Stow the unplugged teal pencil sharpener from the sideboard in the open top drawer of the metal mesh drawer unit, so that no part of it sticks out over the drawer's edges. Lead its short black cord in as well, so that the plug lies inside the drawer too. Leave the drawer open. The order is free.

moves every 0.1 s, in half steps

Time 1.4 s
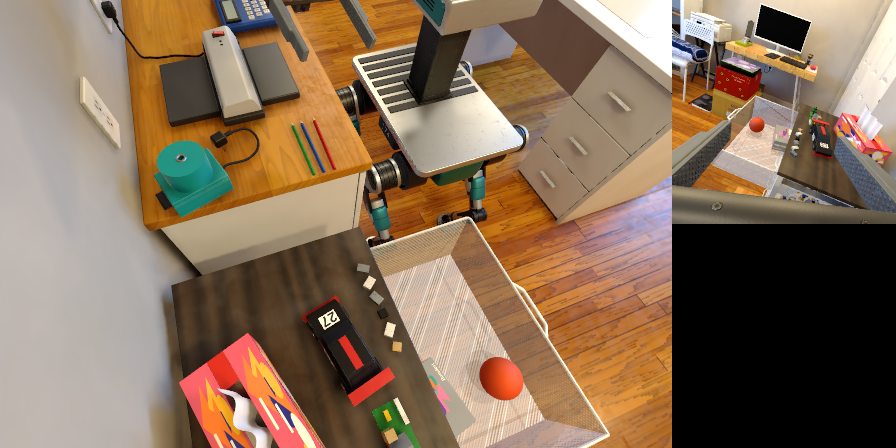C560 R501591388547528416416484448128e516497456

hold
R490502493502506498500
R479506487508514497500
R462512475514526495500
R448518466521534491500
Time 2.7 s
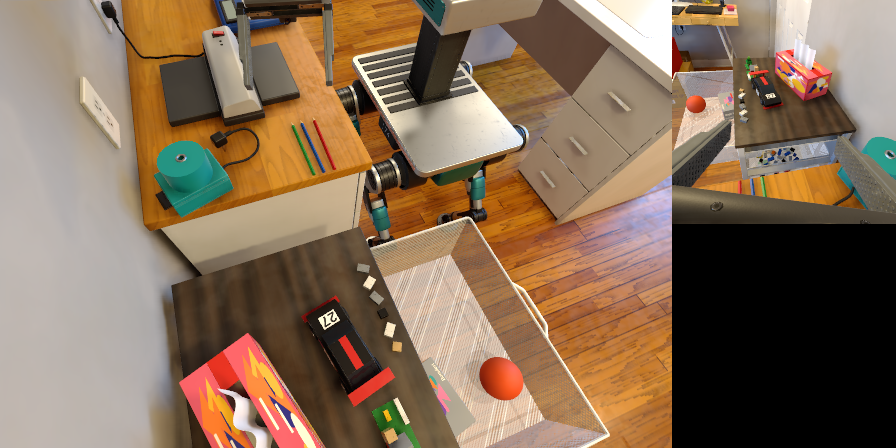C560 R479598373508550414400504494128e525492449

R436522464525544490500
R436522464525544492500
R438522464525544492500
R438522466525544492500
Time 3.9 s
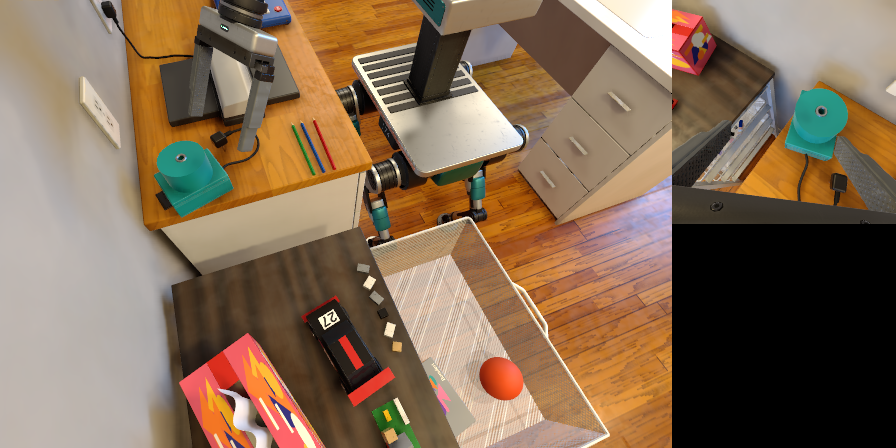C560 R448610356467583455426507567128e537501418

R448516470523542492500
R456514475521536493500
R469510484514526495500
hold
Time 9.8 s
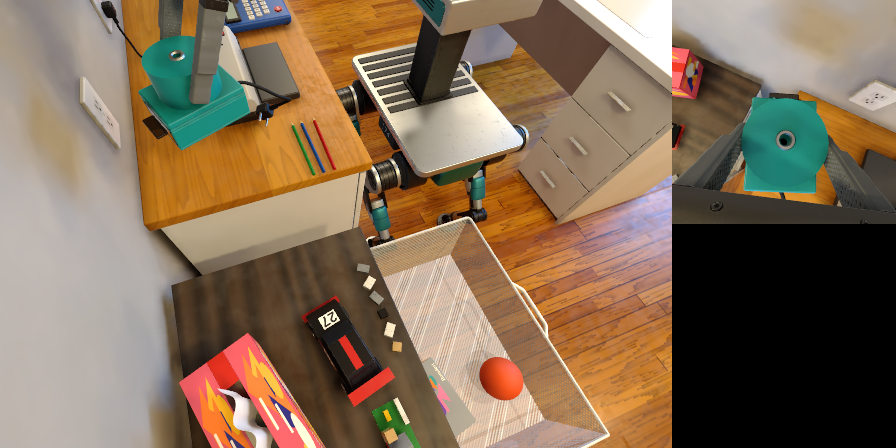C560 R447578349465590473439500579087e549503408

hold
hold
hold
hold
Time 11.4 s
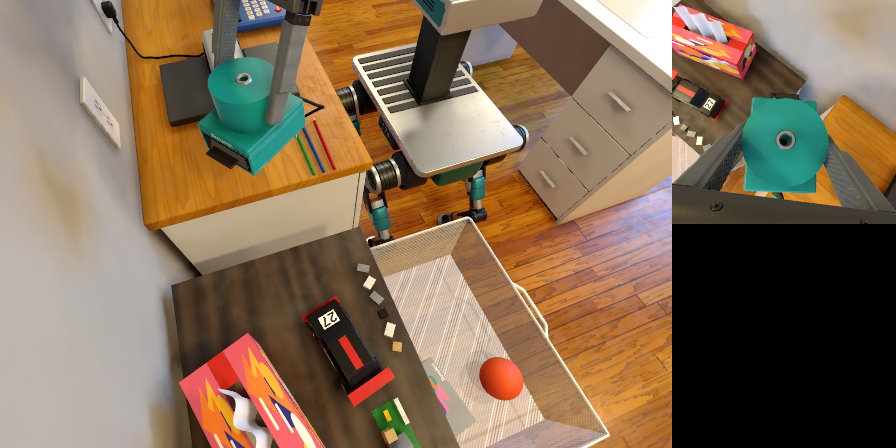C560 R470579339473590465421500561087e562494413

R638496441500458500500
R640498441500458500500
R638498441500456500500
R640498443500456498500
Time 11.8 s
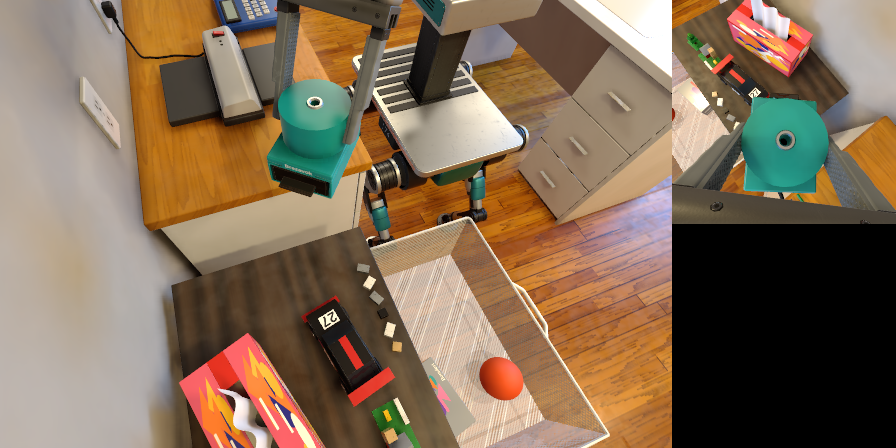C560 R496579328483590459407500537087e569490416

R640498443500456498500
R638498443500456500500
R640502443500456500500
R638504443500456500500
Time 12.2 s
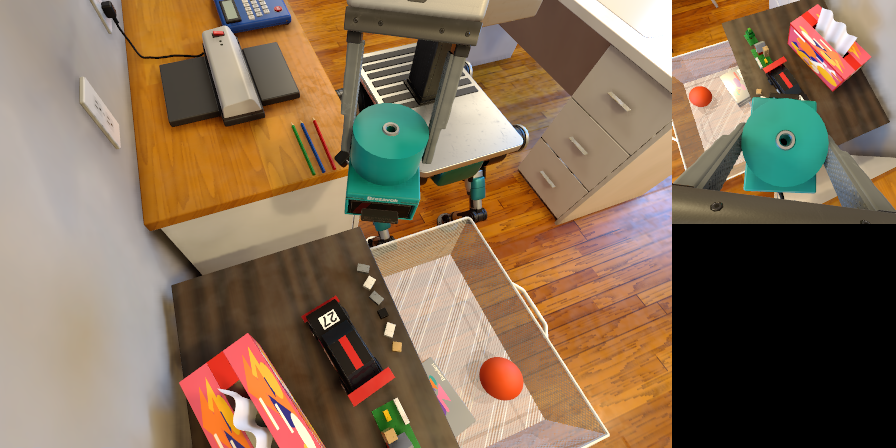C560 R516580320493590456401500516087e573489417

R638508445500458500500
R636514445500458500500
R636522447498458500500
R634530447498458500500
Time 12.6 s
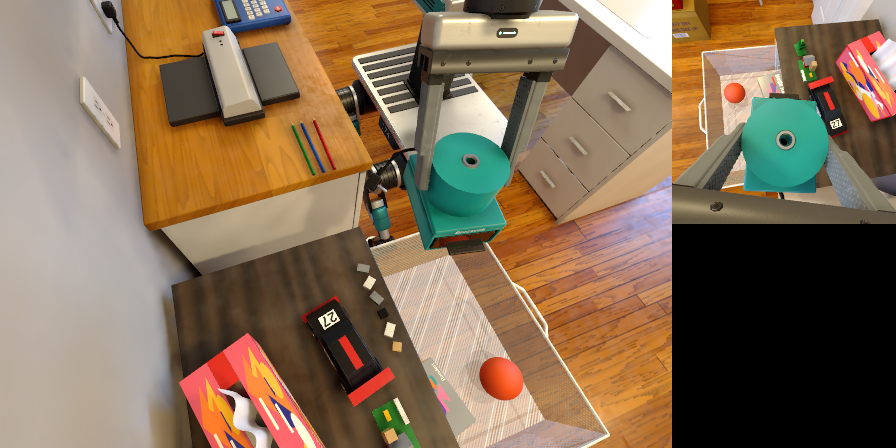C560 R541583310505590456401500489087e577491415

R630542449500460500500
R626552452500462500500
R613572458500464498500
R597590465498470498500
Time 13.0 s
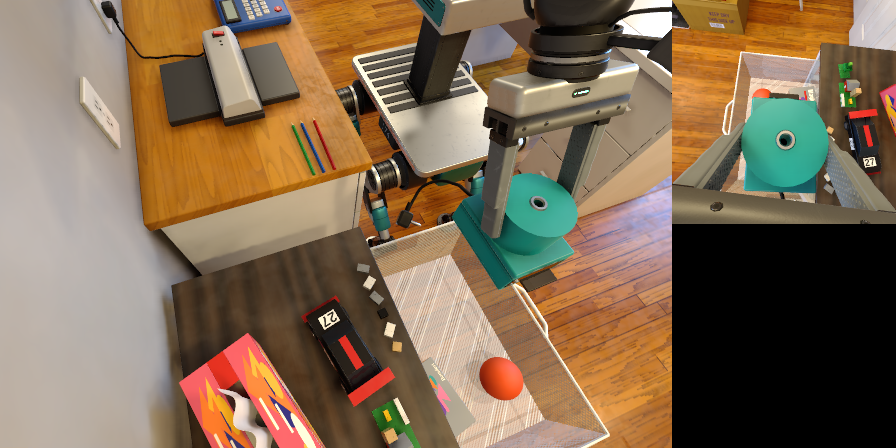C560 R560590302513590458405500469087e580496409

R566610474500478500500
R541624485500488500500
R518634495500494500500
R506638500
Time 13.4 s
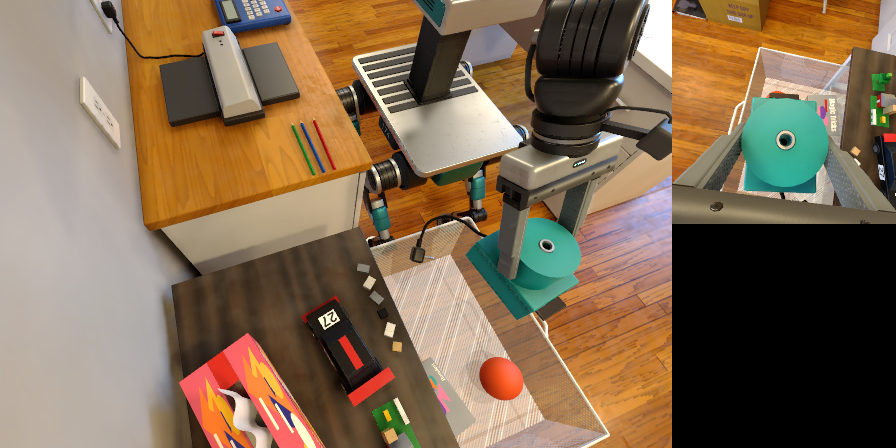C560 R571609298519590460409500458087e580505400

R496640502
R494640504
R492638503
R490636501
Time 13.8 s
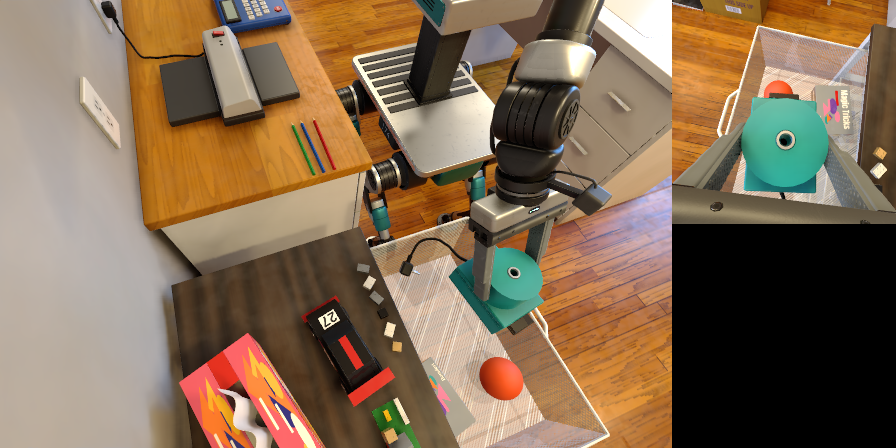C560 R572635298520590460410501457087e576517393

R488634499
R488630499
R490626501
R494620504
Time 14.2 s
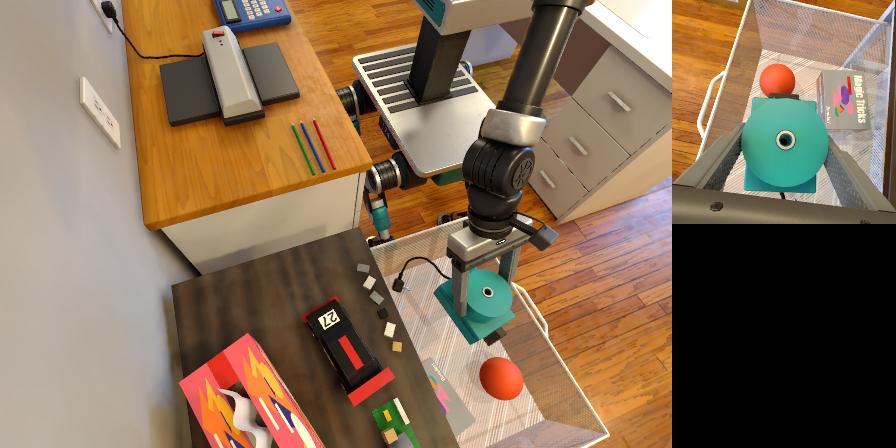C560 R571658297520590460410501457087e571532386

R496616504
R498612502
R496604502
R496590502
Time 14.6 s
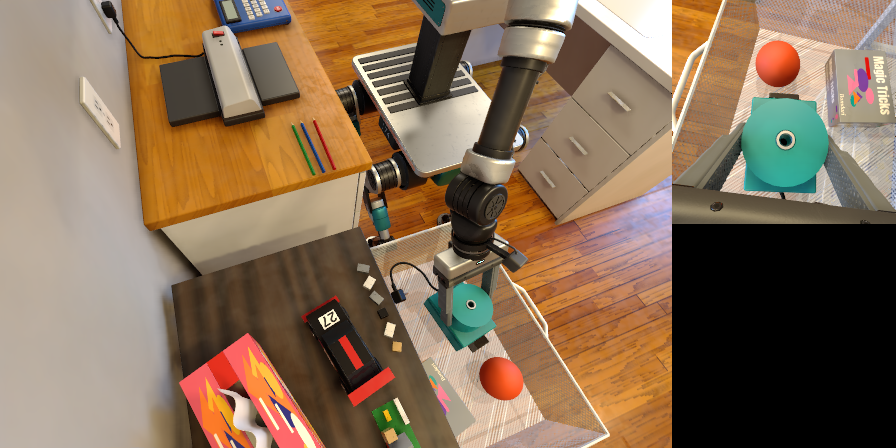C560 R570677297519590460410501457087e568547383

R498572502
R498556502
R498544502
R498534502
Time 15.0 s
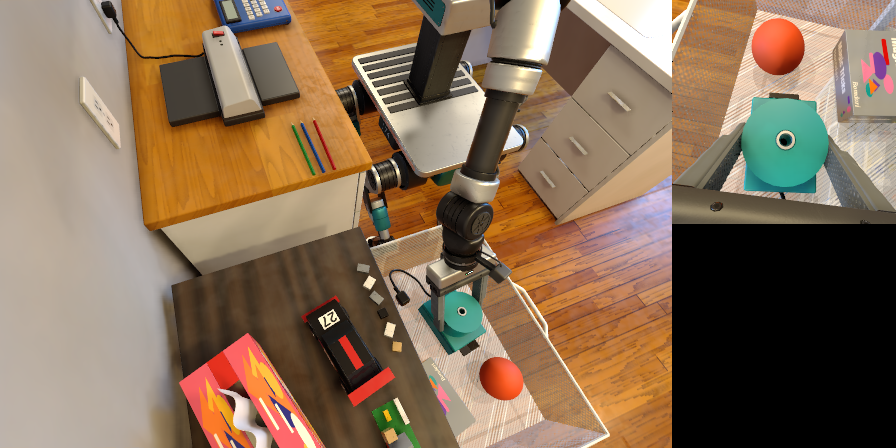C560 R570689298519590460410501457087e567558382

R498520502
hold
hold
hold
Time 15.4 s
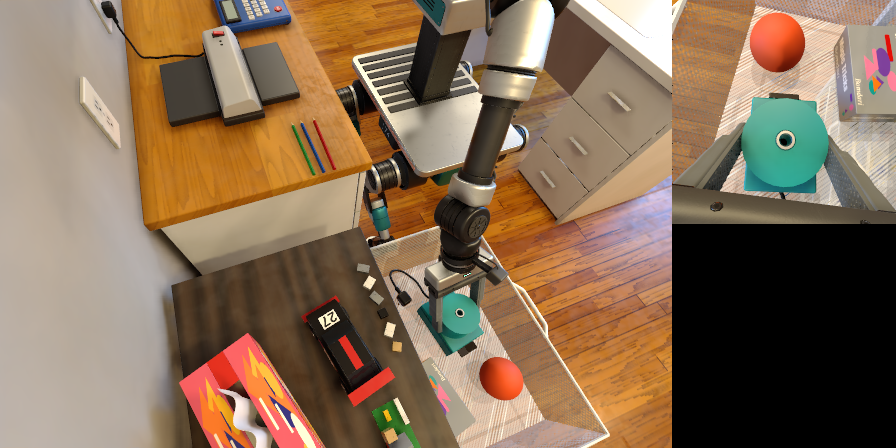C560 R570691297519589460410500457087e567560382

R500510502500500500540
hold
hold
hold
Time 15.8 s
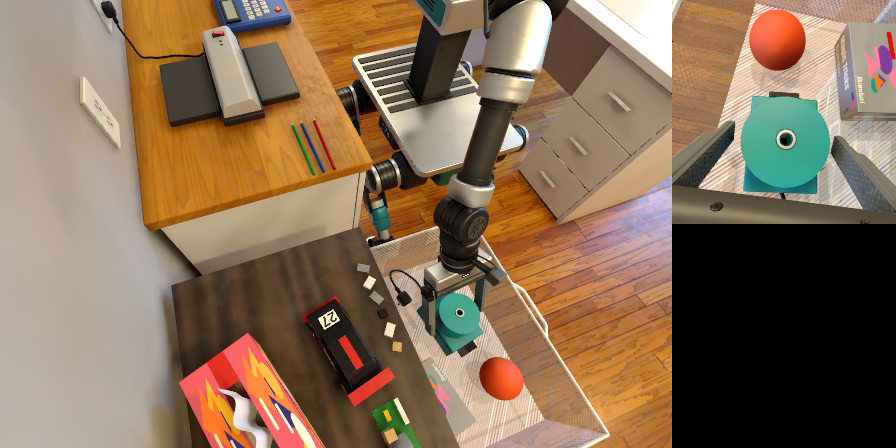C560 R570692297519589460409500457127e567561382

hold
hold
R500486504
R495458512
R491422519
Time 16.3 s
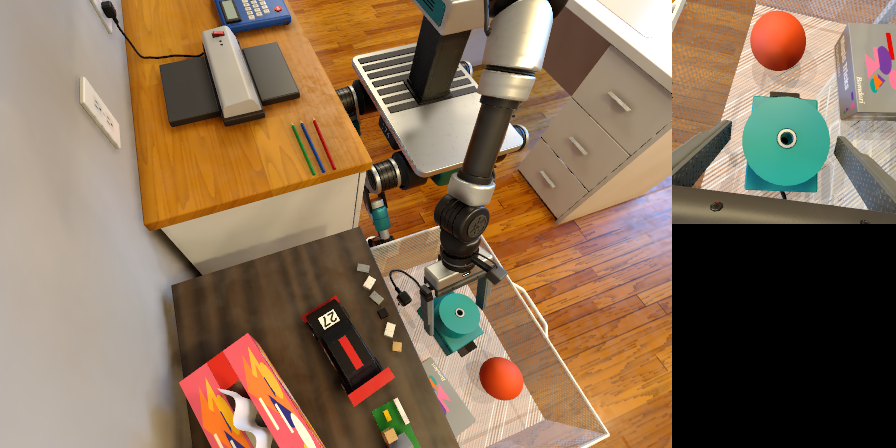C560 R570691298519589460410500457127e566558382

R486390527
R488372531
R486364533
R486362535
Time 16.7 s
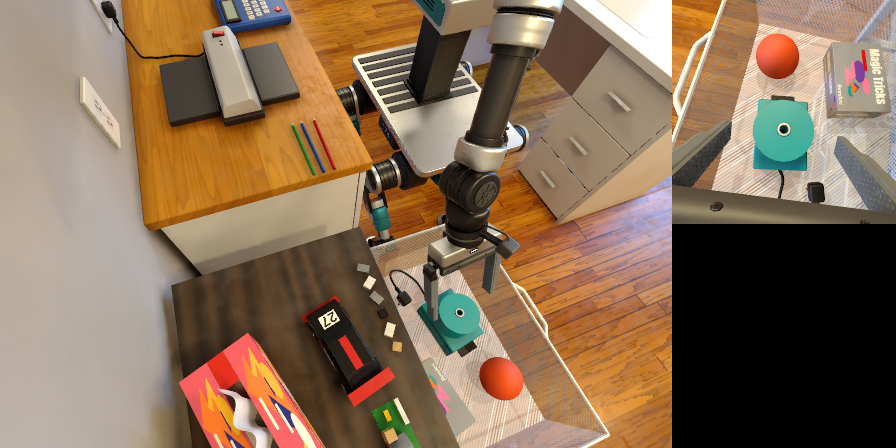C560 R568671303519589459409500458127e563538385

R486362535
R486370533
R488382531
R490410523
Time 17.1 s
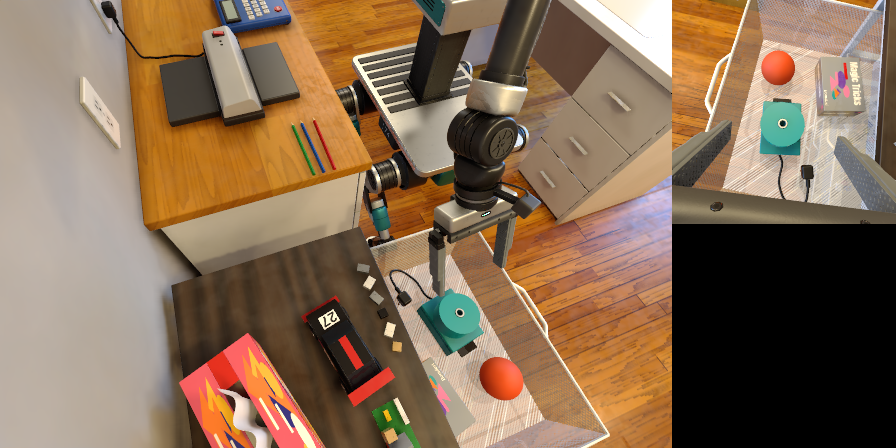C560 R565649308519589459409500458127e565519393

R493446514
hold
hold
hold
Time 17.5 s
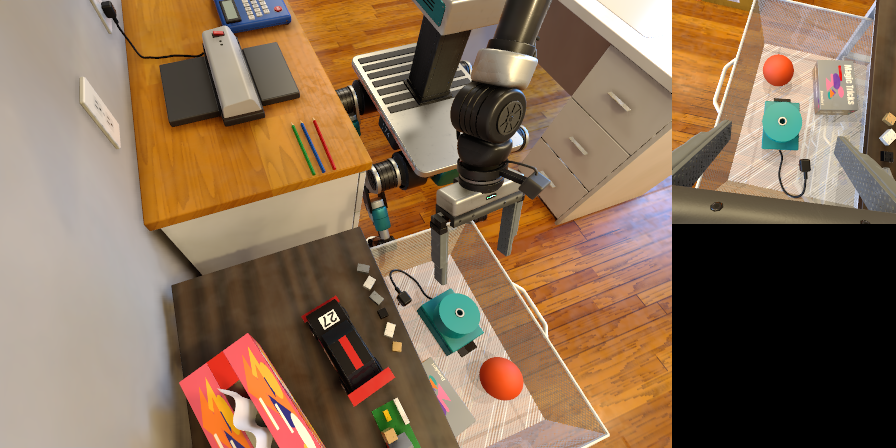C560 R564643310519589460409500458127e566514395

hold
hold
hold
hold
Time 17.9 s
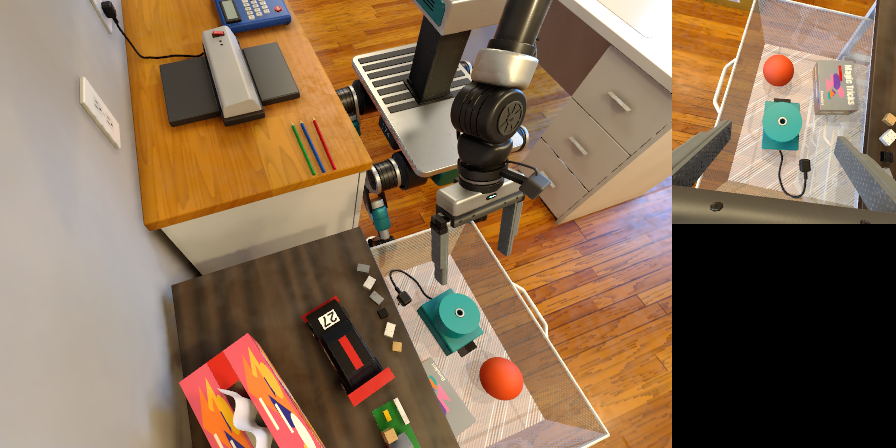C560 R564642310519589460409500457127e567514395

hold
hold
hold
hold
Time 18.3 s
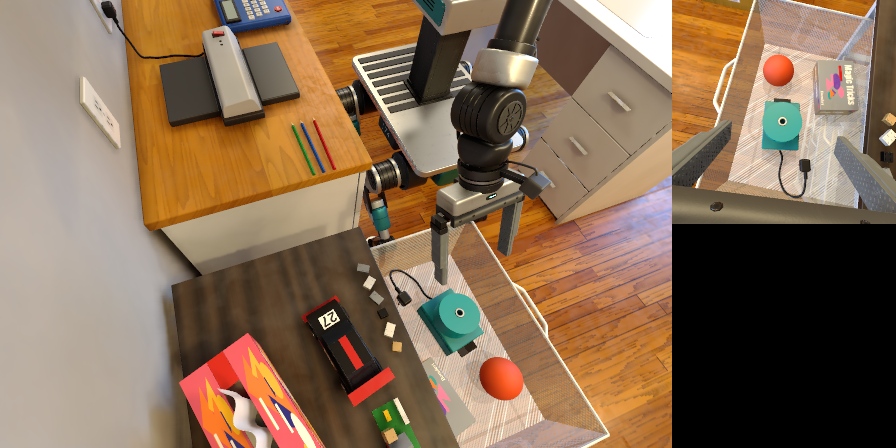C560 R564643310519589460410500457127e567514395

done
